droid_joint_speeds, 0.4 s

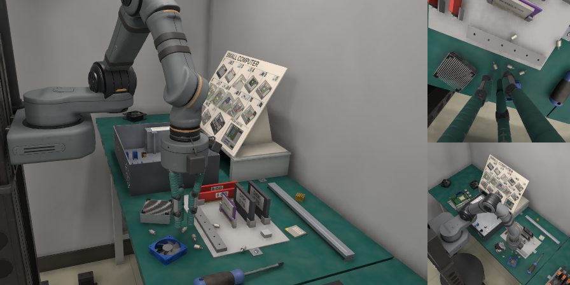R joints 4 69 34 113 -10 38 34, 318 -344 43, 0 0 -100, 90 -44 0, 18. Torso joints 718. Base. Camera 104 -1002 491, 37 86 -35, 93 -37 5

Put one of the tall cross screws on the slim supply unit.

[0.01, 0.00, 0.04, 0.03, 0.05, -0.07, -0.18, 0.86, 0.000, 0.000, 0.000, 0.000]
